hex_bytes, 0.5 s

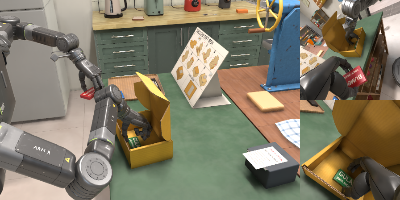R -75 645 864, -8 100 -3, 92 8 39, 52, tips 15 13 124, 24 80 126, 6 80 126, -10 40 65, -22 39 60. L -265 550 1067, 0 100 0, -88 0 48, 47, tips 15 -14 124, 24 -75 125, 6 -76 125, -10 -43 56, -22 -42 51. Base. Camera 688, -1 49 87, 100 3 0

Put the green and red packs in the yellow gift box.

6A169947B7B87DB5E97A48008008008008008008008008008008008008008008009044A58428307F2510A9B800800800800800800800800800800800800800800800800800800
